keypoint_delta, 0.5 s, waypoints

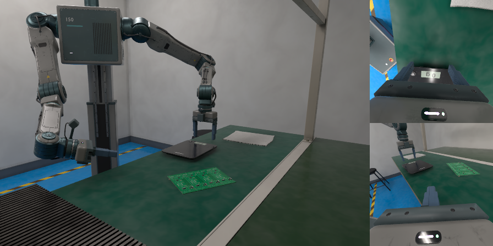R -249 288 846, 90 24 36, 37 0 -93, 0. L 97 306 1178, 0 100 0, 83 0 -56, 90. Camera 353, 0 20 98, 100 -1 0

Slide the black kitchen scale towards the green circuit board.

R500500500 L502525499
